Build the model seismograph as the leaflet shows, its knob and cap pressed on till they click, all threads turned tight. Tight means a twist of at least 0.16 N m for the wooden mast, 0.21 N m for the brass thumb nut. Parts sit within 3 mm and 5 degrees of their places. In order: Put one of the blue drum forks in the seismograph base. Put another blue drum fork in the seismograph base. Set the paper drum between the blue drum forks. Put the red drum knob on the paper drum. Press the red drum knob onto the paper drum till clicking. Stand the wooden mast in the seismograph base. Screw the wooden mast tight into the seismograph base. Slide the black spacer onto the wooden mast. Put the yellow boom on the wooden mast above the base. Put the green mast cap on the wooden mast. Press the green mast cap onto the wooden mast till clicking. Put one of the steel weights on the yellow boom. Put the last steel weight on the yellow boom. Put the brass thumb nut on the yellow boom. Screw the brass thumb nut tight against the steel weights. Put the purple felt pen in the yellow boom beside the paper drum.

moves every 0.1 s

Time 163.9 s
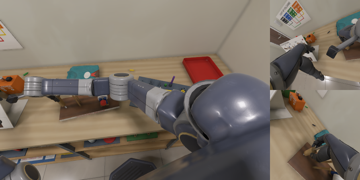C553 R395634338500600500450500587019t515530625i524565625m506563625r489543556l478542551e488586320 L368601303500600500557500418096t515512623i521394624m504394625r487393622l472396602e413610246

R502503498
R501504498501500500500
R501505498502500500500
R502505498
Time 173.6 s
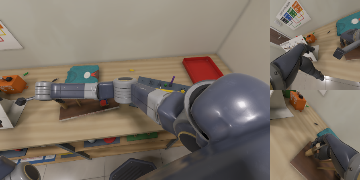C553 R395641338494600497450500587002t501535624i529557626m506545569r490541561l478540555e491591320 L368601303500600500557500418096t515512623i521394624m504394625r487393622l472396602e413610246

Rt509505500i496494498l500500501
Rt508504499i495494498m500500501
Rt509504499i494494498
Rt510505498i493494497
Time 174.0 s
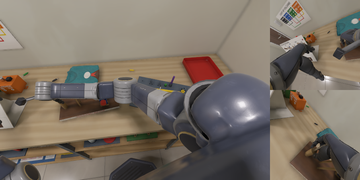C553 R395641338494600497450500587005t504532625i525560626m506545570r490541562l478540556e491591320 L368601303500600500557500418096t515512623i521394624m504394625r487393622l472396602e413610246

Rt511506498i493493497r500500501
Rt511508498i494492497
Rt510509497i496491497
Rt508511497
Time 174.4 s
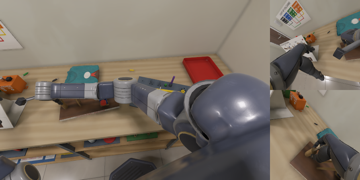C553 R395641338494600497450500587011t513528625i517563626m506545570r490541563l478540556e491591320 L368602303500600500557500418096t515512623i521394624m504394625r487393622l472396602e413610246

Rt504499500i498501500
Rt502496500i499504500
Rt501496500i499504500
Rt496497500i504503500
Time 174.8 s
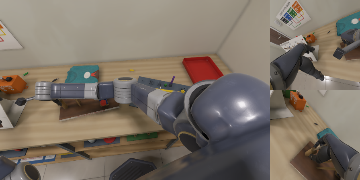C553 R395641338494600497450500587016t516525625i515567626m506545570r490541563l478540556e491591320 L368601303500600500557500418096t515512623i521394624m504394625r487393622l472396602e413610246

Rt488501500i510499500
Rt484505500i514495500
Rt486508499i513493499
Rt495509499i506492499
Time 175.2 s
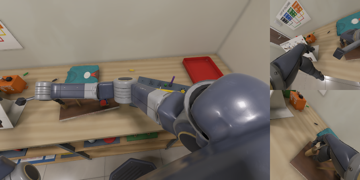C553 R395641338494600497450500587011t500528625i530563626m506545570r490541563l478540556e491591320 L368601303500600500557500418096t515512623i521394624m504394625r487393622l472396602e413610246

Rt503510500i498491499
Rt508510500i494489498
Rt509506500i494492498
Ri495494498
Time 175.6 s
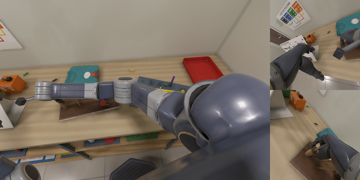C553 R395641338494600497450500587002t501534625i529557626m506545570r490541563l478540556e491591320 L368601303500600500557500418096t515512623i521394624m504394625r487393622l472396602e413610246

Rt509505499
Rt510505499i495494497
Rt511505498i494494497
Rt512506498i493494497
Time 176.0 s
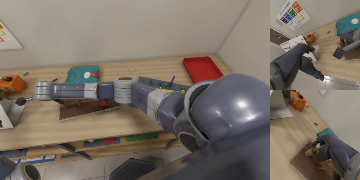C553 R395641338494600497450500587007t505531625i525560626m506545570r490541563l478540556e491591320 L368602303500600500557500418096t515512623i521394624m504394625r487393622l472396602e413610246

Rt512507498i493493497
Rt511509497i494492497
Rt509510497
Rt504500500i497500500
